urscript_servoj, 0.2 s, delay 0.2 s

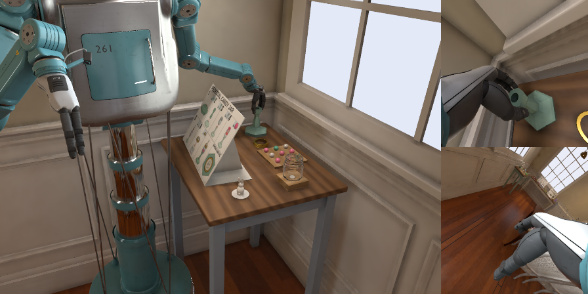R joints 32 26 -26 128 22 -109 38, 433 -189 1212, 0 0 -100, 100 0 0, 96, tips 15 -12 123, 21 106 124, 4 106 125. L joints -40 12 72 70 15 -45 52, -177 687 917, 1 0 -100, 47 -88 1, 52, tips 15 -13 124, 21 -80 125, 4 -80 125. Torso joints 542. Base. Camera 1203 -237 1559, -79 41 -46, 46 89 1
servoj([0.5641, 0.4542, -0.4514, 2.2301, 0.3808, -1.9065, 0.6591]) # right
rq_move(0) # right
set_thumb([0.015, -0.012, 0.123]) # right
set_index([0.021, 0.106, 0.124]) # right
set_middle([0.004, 0.106, 0.125]) # right
servoj([-0.6934, 0.2103, 1.2506, 1.2145, 0.2653, -0.7775, 0.9026]) # left
rq_move(118) # left
set_thumb([0.015, -0.013, 0.124]) # left
set_index([0.021, -0.080, 0.125]) # left
set_middle([0.004, -0.080, 0.125]) # left
set_torso([0.542])
set_base([0.000, 0.000, 0.0000])

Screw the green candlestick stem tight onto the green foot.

servoj([0.5628, 0.4547, -0.4508, 2.2314, 0.3812, -1.9063, 0.6593]) # right
servoj([-0.3983, 0.4125, 1.4241, 0.9673, -0.1823, -1.2902, 1.5850]) # left
rq_move(117) # left
set_thumb([0.016, -0.013, 0.124]) # left
set_base([0.000, 0.000, -0.0003])
